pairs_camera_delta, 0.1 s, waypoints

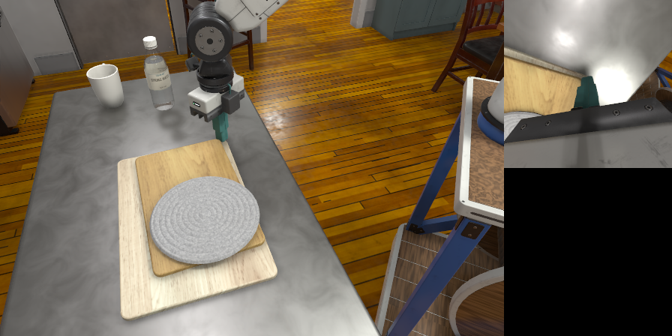R -66 -72 740, 2 72 69, 62 -55 56, 0. Camera 1320, -2 -72 -69

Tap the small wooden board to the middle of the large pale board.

position x=-5 y=+3 z=-3 rotation rx=-0.1 ry=-0.1 rz=+0.0
